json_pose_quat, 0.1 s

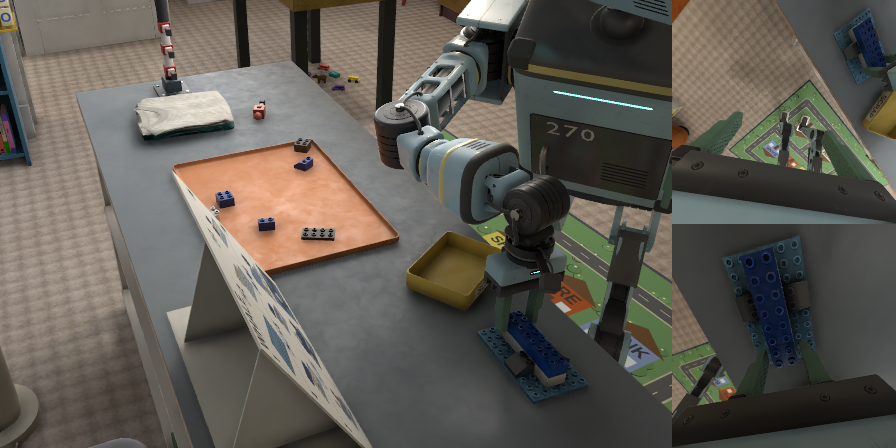R 565 -15 45, 0 1 -100, 75 -66 0, 43. L 428 204 235, 0 0 -100, 0 -100 0, 110. Base. Camera 1453 130 780, -74 -39 -55, -46 89 0
{"right": {"position": [0.565, -0.015, 0.045], "rotation": [0.004, -0.912, -0.410, -0.003], "gripper": 0.043}, "left": {"position": [0.428, 0.204, 0.235], "rotation": [0.000, 1.000, 0.000, 0.000], "gripper": 0.110}, "base": [0.000, 0.000, 0.000]}

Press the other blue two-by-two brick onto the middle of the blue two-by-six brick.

{"right": {"position": [0.565, -0.018, 0.058], "rotation": [0.004, -0.914, -0.406, -0.003]}}
